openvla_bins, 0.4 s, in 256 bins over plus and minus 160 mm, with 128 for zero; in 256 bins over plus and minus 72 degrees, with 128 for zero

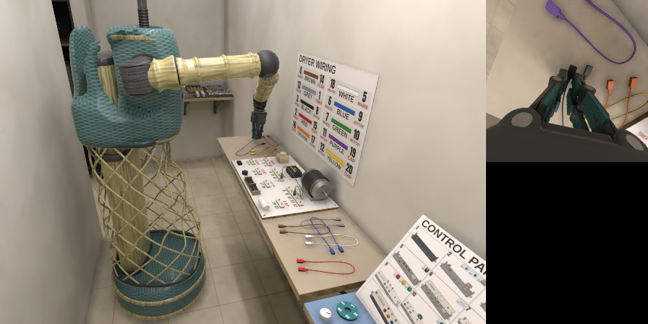R 85 -161 1877, -7 90 42, 61 37 -70, 11. Base. Camera 1589, 3 -89 -45

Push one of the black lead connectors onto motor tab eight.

133 83 102 128 143 133 22 128 128 128
